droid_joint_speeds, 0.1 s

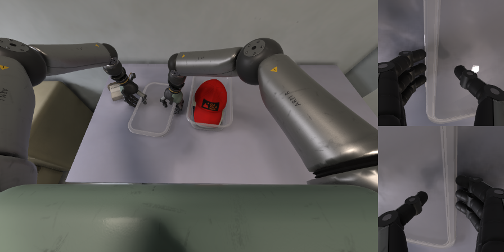R joints 90 -8 -124 56 -46 20 -96, 610 102 777, 5 22 -97, -18 -96 -23, 43, tips 0 -30 145, 23 30 147, 0 30 147, -23 31 147. L joints 92 29 -131 58 -49 33 -152, 646 284 776, -4 -22 -97, -18 -96 22, 43, tips 0 30 145, 23 -31 147, 0 -31 147, -23 -31 147. Torso joints 705. Base. Head 0 60. Camera 123 2 1414, 50 0 -87, 0 -100 0

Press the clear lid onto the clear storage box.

[0.19, 0.06, 0.10, 0.18, -0.11, 0.03, 0.07, 0.78, 0.000, 0.000, 0.000, 0.000, -0.010, 0.001, 0.000, -0.011, -0.007, 0.000, -0.018, -0.007, 0.21, 0.09, 0.02, 0.20, -0.13, -0.01, 0.02, 0.78, 0.000, 0.000, 0.000, 0.000, 0.000, 0.000, 0.000, 0.013, 0.001, 0.000, 0.013, 0.001, 0.000, 0.000, 0.000, 0.00, 0.00, 0.00]
